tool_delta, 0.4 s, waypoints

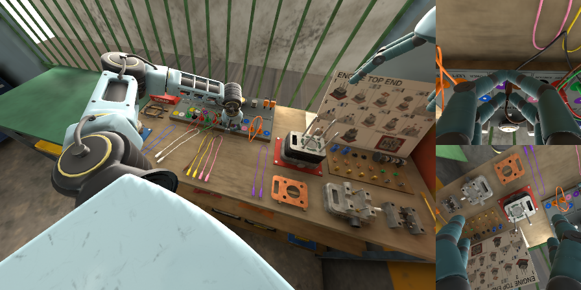R 354 172 272, 0 100 0, -74 0 68, 112, tips 19 -66 131, 19 66 131, -19 66 131, -19 -66 131. L 69 515 490, 11 95 31, -96 1 29, 0, tips 19 4 131, 19 -8 130, -19 -10 131, -19 8 131. Base. Head 43 54. Camera 1400, 0 81 59, 100 0 0

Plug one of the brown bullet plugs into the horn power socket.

R500500500500500500500 L490496481500500500500t500495498i500507498m500508497r500492497 B500500500
